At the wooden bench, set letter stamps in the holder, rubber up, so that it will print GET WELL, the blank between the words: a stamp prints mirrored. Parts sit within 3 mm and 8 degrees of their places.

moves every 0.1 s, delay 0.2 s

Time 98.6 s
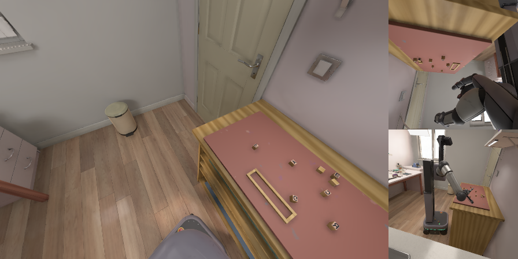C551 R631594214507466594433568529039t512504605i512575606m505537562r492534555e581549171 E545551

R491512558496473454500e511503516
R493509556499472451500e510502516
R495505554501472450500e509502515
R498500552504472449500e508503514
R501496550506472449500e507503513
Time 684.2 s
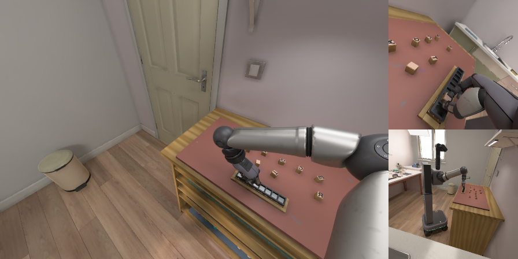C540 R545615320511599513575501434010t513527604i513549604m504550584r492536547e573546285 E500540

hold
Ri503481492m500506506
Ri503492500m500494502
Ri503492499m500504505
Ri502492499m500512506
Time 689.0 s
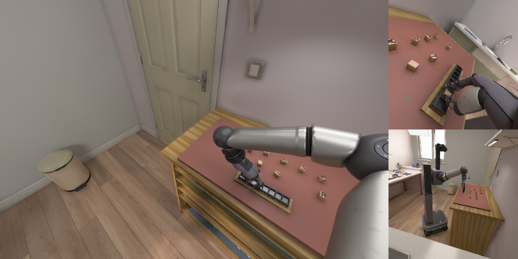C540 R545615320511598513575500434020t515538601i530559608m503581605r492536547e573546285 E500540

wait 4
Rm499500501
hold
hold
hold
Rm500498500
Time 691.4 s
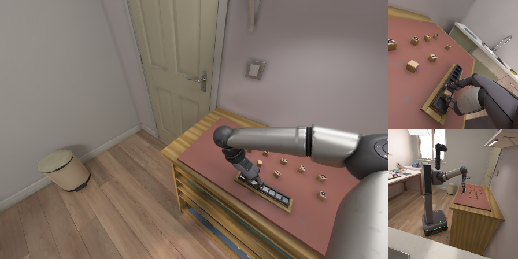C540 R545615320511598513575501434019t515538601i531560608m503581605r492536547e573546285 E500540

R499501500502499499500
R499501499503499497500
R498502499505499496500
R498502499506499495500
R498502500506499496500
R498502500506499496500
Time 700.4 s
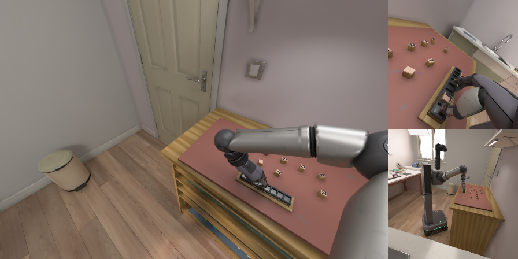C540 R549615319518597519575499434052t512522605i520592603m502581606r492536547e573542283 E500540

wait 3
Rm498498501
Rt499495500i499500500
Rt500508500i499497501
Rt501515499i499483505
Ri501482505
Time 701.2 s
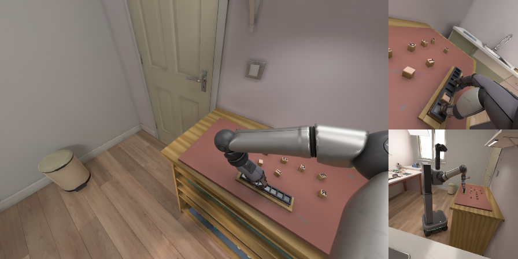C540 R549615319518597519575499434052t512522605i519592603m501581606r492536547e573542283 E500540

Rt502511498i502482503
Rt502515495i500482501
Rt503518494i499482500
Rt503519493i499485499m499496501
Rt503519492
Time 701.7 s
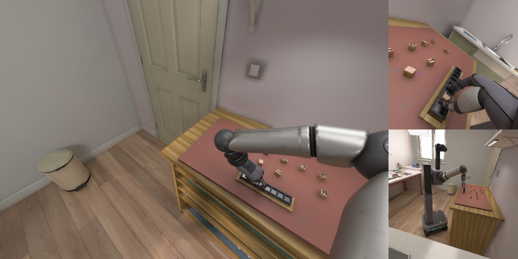C540 R549615319518597519575499434032t513531605i520567609m501583606r492536547e573542283 E500540

Rm498496501
Rt502518492
Rt501518492
Rt501519491i499494499
Rt501520491m499496501
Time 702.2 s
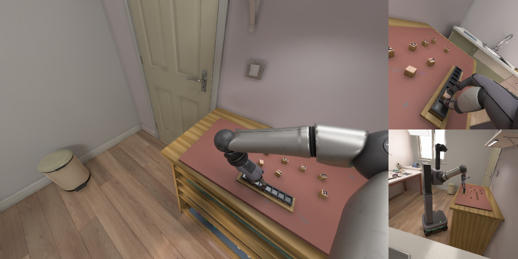C540 R548615319518596519575499434025t514534604i519557608m501585606r492536547e573542283 E500540

hold
Rt499503500i499491499
Rt499503499
Rt500505498i499492499m499497501
Rt501508496i500495499m499499501
Ri500496500m499500501
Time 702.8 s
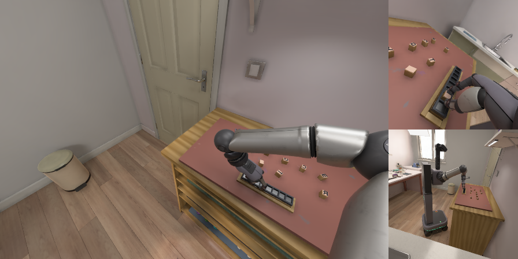C540 R549615319518596519575499434025t511533605i519557608m500583606r492536547e573542283 E500540

Rt502512495
hold
Rt501505499m499498501
Rt501508499m499497501
Rt502511498
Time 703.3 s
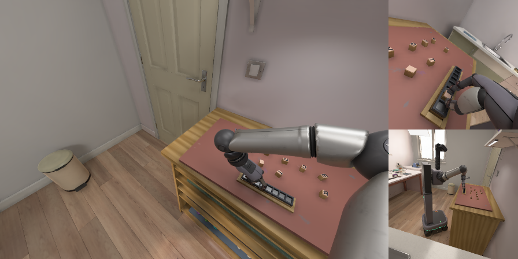C540 R549615319518596519575499434024t511535603i519558609m500585607r492536547e573542283 E500540

Rt503514495
Rt504516493
Rt503511495m498496501
Rt500501499
Rt500500499
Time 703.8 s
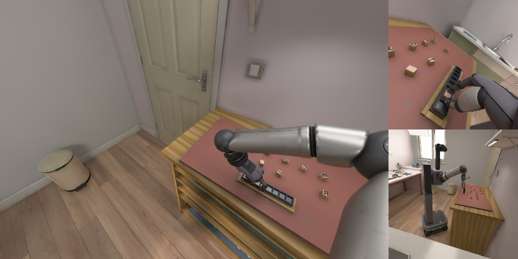C540 R549615319518596519575499434024t512536604i520560609m500586607r492536547e573542283 E500540

Rt500501498i499493499m499498501
Rt501504497
Rt502508496i500496499
Rt503514494m499499500
Rt504518492i500495499
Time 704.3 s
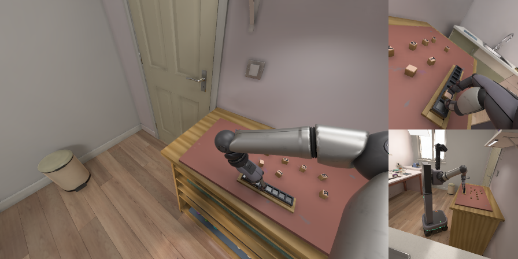C540 R549615319517597520575500434024t512533603i519558608m498582608r492536547e573543283 E500540

Rt503516493i499493499m499498501
R500499499503500500500
R500499498506500500500t502513494
R499498497510500500500i498491499
R499497497512500500500i499492499
R499496497514500500500i499493499m499499500
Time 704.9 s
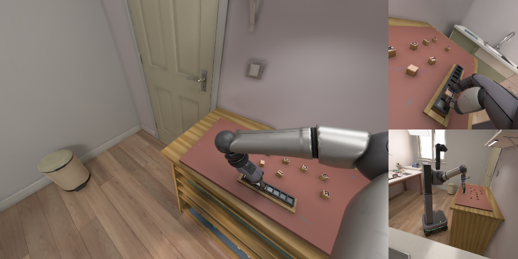C540 R548615319517596523575502434020t513538601i520562609m496581609r492536547e574542282 E500540

R499497498513500500500t503512494i499494499
R499497498509500500500
hold
R499499499i499492499
Rt502510495m499499501
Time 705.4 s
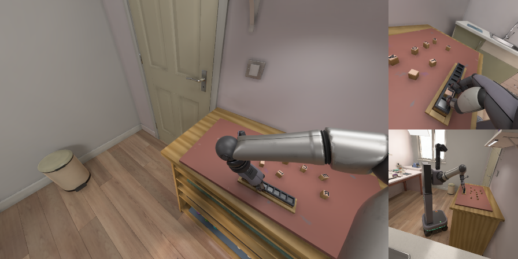C540 R548614319517591539575513436020t513540601i520564608m495581609r492536547e575540279 E500540

hold
Ri499492499m499498501
hold
hold
Ri499493499
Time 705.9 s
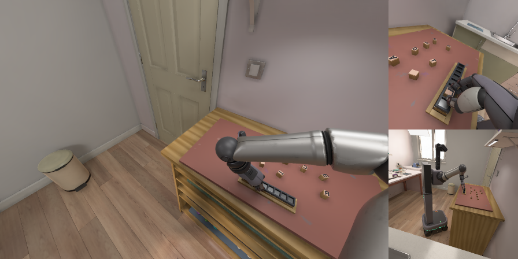C540 R548614319517590540575514436019t514541601i520565608m494580610r492536547e575540279 E500540

hold
hold
Ri500493499
hold
hold
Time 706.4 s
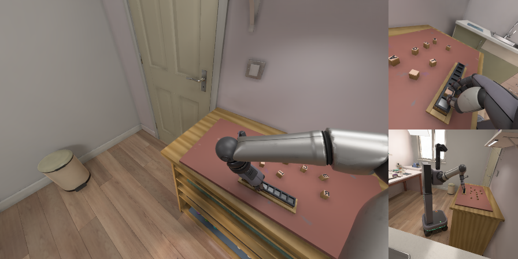C540 R548614319517590540575514436018t514541600i520566608m494578610r492536547e575540279 E500540

hold
hold
Ri499493499
hold
Ri499494499
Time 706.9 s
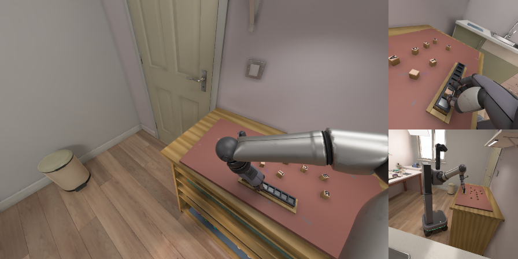C540 R548614319517590540575514436018t514542600i521566608m494578610r492536547e575540279 E500540

hold
hold
hold
hold
Ri499494499
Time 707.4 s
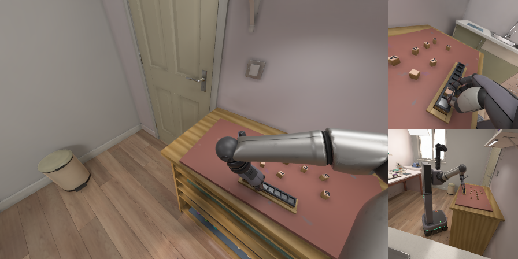C540 R548614319517590540575514436017t514543600i521567607m494578610r492536547e575540279 E500540

hold
hold
R500500500498500500500t500499500i494493498m509469487r500498508
R500500500496499500500t501512493i495477494m512457461r500498506
R500500501493498500500t504523483i498465487m510464453r500500502
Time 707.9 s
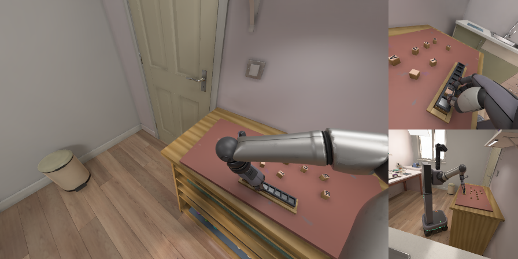C540 R548614319517590540575514436017t514543600i520567607m494578610r492536547e575540279 E500540

R500501503491497500500t504527481i501469489m505483463r500500498
R500501503489497500500t505528483
R500501503488497501500t506530480i502467486r500500498
R502502504490497501500t501531479i492469487m500500497r500500498
R502503505491497501500t500531478
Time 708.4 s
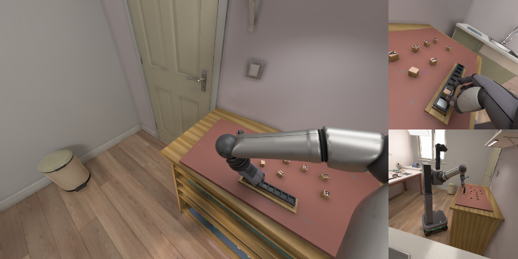C540 R548615319516594530577507436000t517541601i525562605m505537563r492534550e574541280 E500540

R500502503i501466486m500500497r500501498
R498502501t506528480i503464486m500500497
R496502502499499500500
R495502502
R494502503i505463485m500500497r500501500
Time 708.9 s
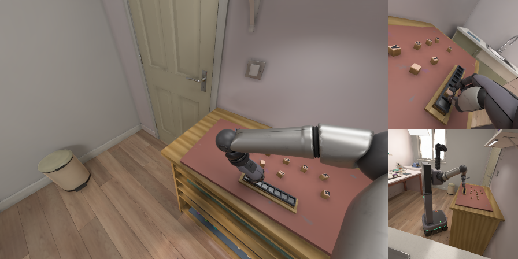C540 R549615320515597520578501438000t511543601i513565605m505537559r492535547e573542282 E500540

R493502504
R493502505
R493502505t506526481i505461484m500500498
R494502504e499504504
R494502503t505524482m500500498
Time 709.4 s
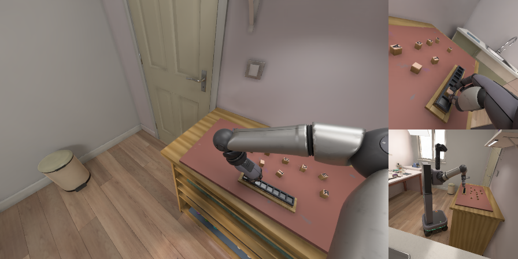C540 R547615321515597519578500438000t511546600i513567605m505537556r492536547e571542284 E500540

hold
hold
hold
R497501502
hold
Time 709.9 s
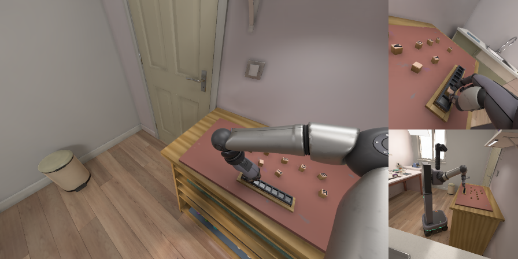C540 R546615322515597519578500438000t511546600i513568605m505538554r492536547e570543285 E500540

Rt504524482m500500499
hold
hold
hold
Rt504526481i504461485
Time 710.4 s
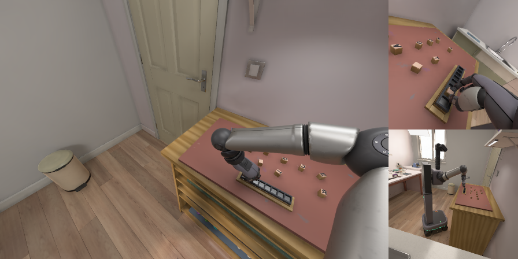C540 R546615322515597519578500438000t510545600i513567605m505538553r492536547e570543285 E500540

hold
hold
hold
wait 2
Rt503527479i502462485
hold
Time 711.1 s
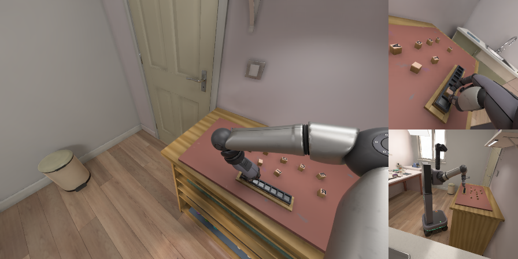C540 R546615322515597519578500438000t511544600i515566605m505538553r492536547e570543285 E500540

hold
hold
hold
hold
hold
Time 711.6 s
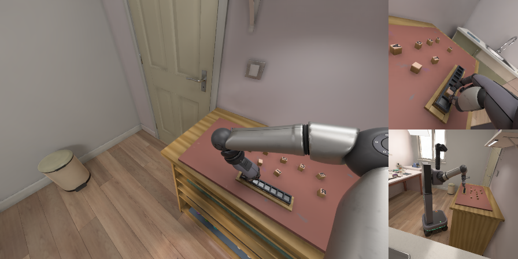C540 R546615322515597519578500438000t510544600i515566605m505538553r492536547e570543285 E500540

hold
hold
hold
R500501499
R501501499t501523484i502469490
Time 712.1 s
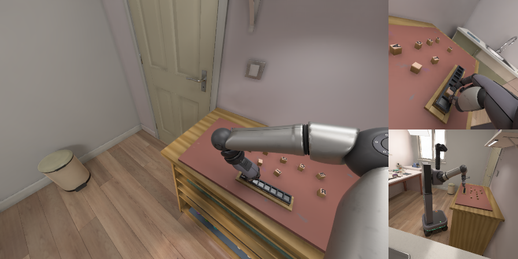C540 R546615322515597519578500438000t510544600i515566605m505538553r492536547e570543285 E500540

R503501497499500501500t499517489i502475494
R505501496t500514492i502480496
R507501495499499502500t501511494i502483497
R508501495499499502500t502511495i501488498
R508501495t502510496i500491499
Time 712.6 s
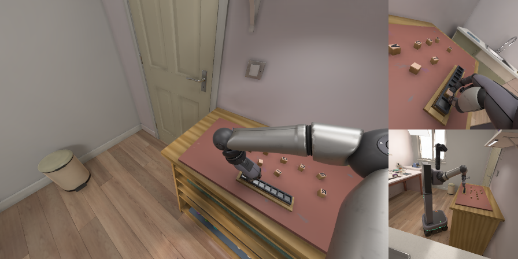C540 R547615321514597518578501438000t509541601i515564605m505538553r492536547e572543284 E500540

R507502495498500500500i500494499
Rt503512495i500496499
R504501497499500500500t503512495i500497499
Ri500498500
Rt503514495i500495499
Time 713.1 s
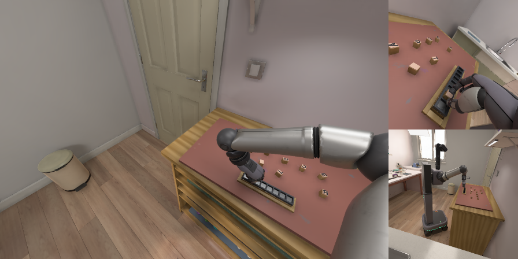C540 R549615320513598517578501438000t508537603i515561605m505538553r492536547e574543282 E500540

R501500498
Ri500495499
Rt501507498i500497500
R499500499t500500499i500500501
Rt499498499i500501500
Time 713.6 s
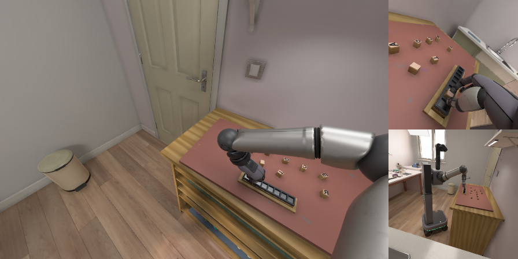C540 R549616320512598517579501438000t509538603i515562605m505538553r492536547e574543282 E500540

Rt500497500i501502500
R499499500t500496500i501503500
R501499499t500496500i500503500
R502499498i500501500
R504499498t501494501i499499500m500500502r500499502
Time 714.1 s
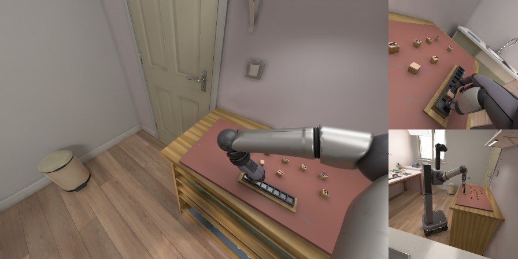C540 R549616320512598517579501438005t509534603i515565605m505538553r492536547e574543282 E500540

R504499498t502490501i499497500m500499504r500499503
R504499498t502489501i499495500m500499504r500499503
Ri499494500m500499504r500499503
R501499498t501495500i499496500m500500504r500499504
Rt501497500
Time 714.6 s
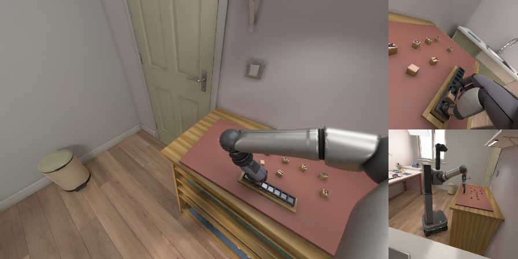C540 R551616319512598517579501438014t510523604i514563605m505537557r492535550e575543281 E500540

Ri499500500m500500503r500499503
Rt501498500
Rm500500502
Rt501499500r500500501
hold
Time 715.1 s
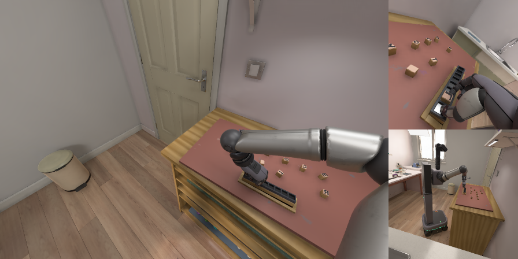C540 R551615319512598517579501438017t512519604i513560605m505536561r492534554e576543280 E500540

hold
R499499500499506500500
R499499500499513501500
R498500501498523502500
R499500501497531503500e499509507
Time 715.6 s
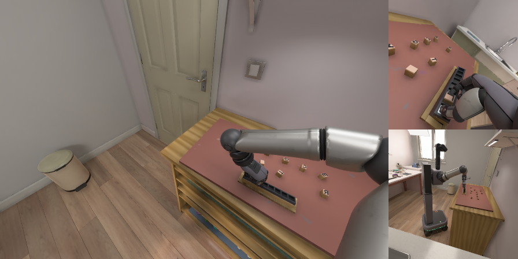C540 R551615319513598516576501435017t512519604i513560605m505536562r492534555e576543281 E500540

R499500501497539504500
R499499501497545505500
R499500501498549506500
R499500500498551507500
R500500500499551507500
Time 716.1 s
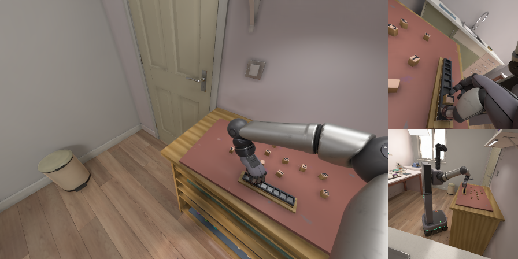C540 R551615319513599506535501406017t512519604i513560605m505536562r492534555e575546283 E500540

R500500500500549507500
R500500500501545507500
R500499500502540506500e523510482
R500499500502532504500
R499499499501524503500
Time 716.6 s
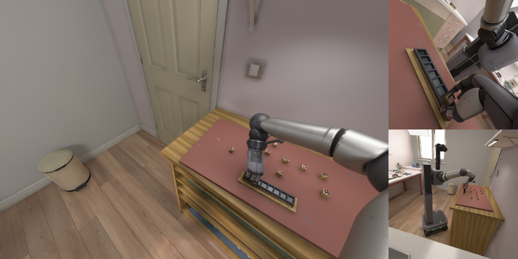C540 R551616319504600499465500406017t512519604i513561605m505536562r492534555e582550279 E500540

R499499499
R499499499500506501500
R499499500
hold
hold
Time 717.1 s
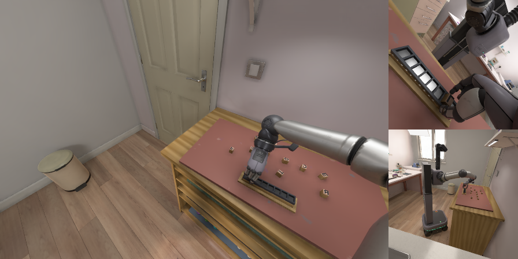C540 R551615319500600500441500419017t512519604i513561605m505536562r492534555e587552274 E500540

hold
hold
Rt500503500i500496500
R499500500t501505500i501493499
R499501500t501508499i501491498m500500498r500500498
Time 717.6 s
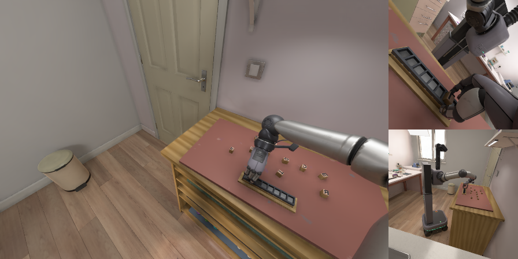C540 R551615319500600500441500419018t512518604i513561606m505536562r492534555e588552274 E500540

R499502500t501507499i501492498
R499502499t500505499m500500497r500500497
R500502499t500504499i500496499
Rm500500498r500501498
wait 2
R500501499i501495499m500500499r500500499
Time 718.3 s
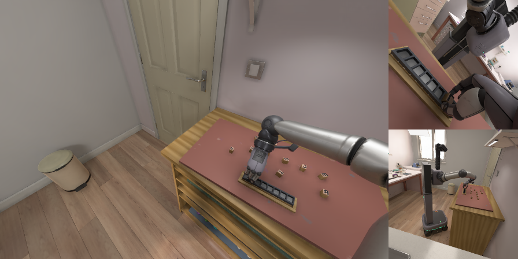C540 R551616319500600500441500419009t513524604i513554604m505536558r492534551e588552274 E500540

R501501499m500501498
R501500498r500500498
R501500498m500500498
Rr500501499
Rr500501499
Ri500496499m500500499
Rt501503500i500497500
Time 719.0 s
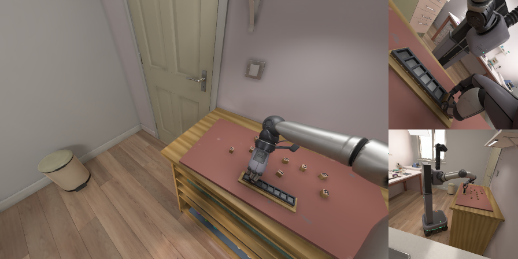C540 R552616318500600500441500419009t512524604i513554604m506537555r492536549e588552274 E500540

hold
Rt500502500i500498500m500500501r500500501
Rt501505499i501495499m500500502r500499502
Rt501508498i501492498m500500503
Rt501509498r500499502
Rt501509498i501491498
hold
Rt501510497i502490497
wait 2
Rt501511497i501489497r500498505
Rr499501508
Rr499501509
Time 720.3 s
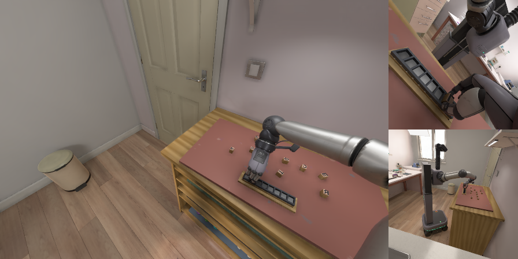C540 R552616318500600500441500419008t512525604i513553605m506537558r492534552e588552274 E500540

Rr499502509
Rr499503509
Rr499504509
Rr500505509
Rr500504508
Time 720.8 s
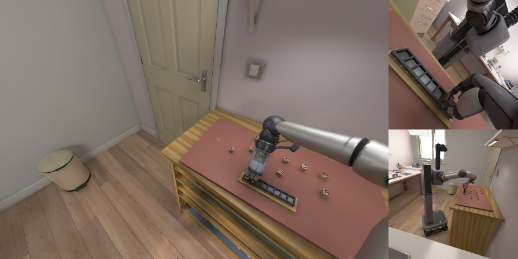C540 R552616318500600500441500419008t513525604i513553605m506537558r490536565e588552274 E500540

Rr500503507
Rr500502506
Rr500501505
Rr500501505
Rr500501505
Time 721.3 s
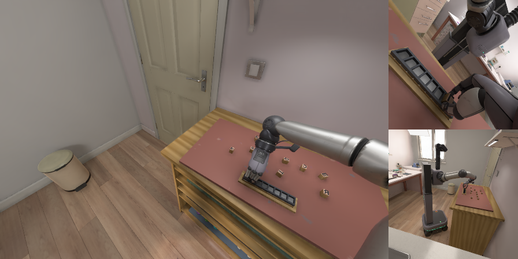C540 R552616318500600500441500419008t513525604i513553605m506537558r490541577e588552274 E500540

Rr500501505
Rr500501505
Rr500501505
Rr500502505
Rr500502505
Rr500503505
Rr500503504
Ri502489496r500503504
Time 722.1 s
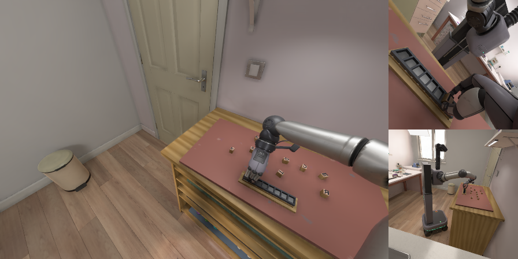C540 R552616318500600500441500419008t513525604i513553605m506537558r490545591e588552274 E500540

Rr500503504
Rr500503504
Rr499503504
Rr499503504
Rr499504504
Rr500504503
hold
Rt500511497
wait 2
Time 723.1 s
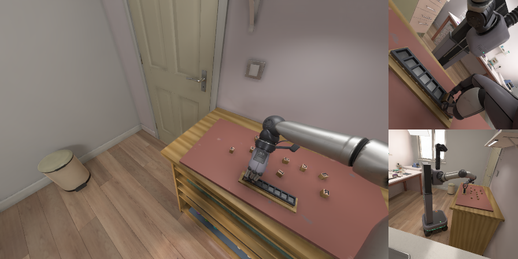C540 R552616318500600500441500419008t513525604i513553605m506537558r490555602e588552274 E500540

Ri502490497
hold
hold
hold
hold
R500501500
hold
hold
hold
hold
hold
hold
hold
hold
hold
hold
hold
hold
hold
hold
hold
Rt501511497
hold
hold
Ri501490497
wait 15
Rt500510497
hold
hold
hold
hold
hold
hold
hold
